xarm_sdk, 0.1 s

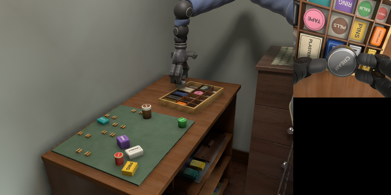R 657 -354 105, 0 5 -100, 15 99 5, 47, tips 0 -36 160, 15 34 161, -15 33 160. Camera 322 902 597, 36 -84 -40, -93 -36 -7
arm.set_servo_cartesian([657.0, -354.5, 105.2, 176.9, -0.2, 171.2])
arm.set_gripper_position(265)
arm.move_thumb(0.0, -36.5, 160.1)
arm.move_index(15.2, 33.6, 160.8)
arm.move_middle(-15.2, 33.4, 160.3)

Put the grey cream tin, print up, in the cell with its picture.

arm.set_servo_cartesian([644.2, -409.5, 105.6, 176.9, -0.3, 148.7])
arm.set_gripper_position(182)
arm.move_thumb(0.0, -31.3, 157.8)
arm.move_index(15.2, 28.8, 159.4)
arm.move_middle(-15.2, 29.5, 159.2)
